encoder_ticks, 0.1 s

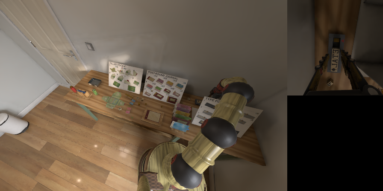R joints 40 47 23 57 0 53 -120, 605 -484 68, 0 1 -100, -98 18 0, 45. Torso joints 265. Base. Camera 52 184 928, 58 1 -81, 1 -100 0
2506,2587,2307,2691,2051,2652,680,45,265,0,0,2048

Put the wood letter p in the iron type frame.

2465,2552,2317,2722,2051,2648,568,45,265,0,0,2048
